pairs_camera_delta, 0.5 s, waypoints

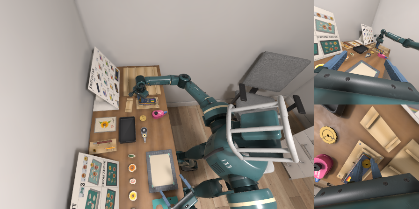R -126 -37 1156, -8 56 83, -82 -51 26, 23. L 71 391 732, -57 -67 48, 82 -49 29, 110. Base. Camera 1004, 7 -55 -83

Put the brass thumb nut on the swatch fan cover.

R: position x=-1 y=+1 z=+0 rotation rx=-5.3 ry=+38.1 rz=+56.4 grip=-9 | L: position x=+0 y=+0 z=+0
